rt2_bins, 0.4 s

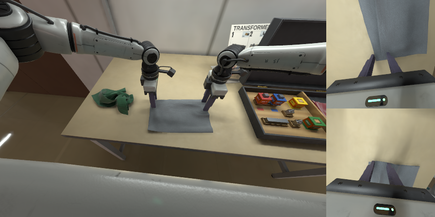R 512 -178 815, 0 0 -100, -100 -4 0, 45. L 504 93 816, 0 0 -100, -100 -4 0, 45. Base. Head 6 54. Camera 142 7 1267, 58 6 -81, 10 -100 0

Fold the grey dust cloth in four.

0 127 128 136 128 126 130 164 129 128 135 128 128 122 163 128 128 128 128 128
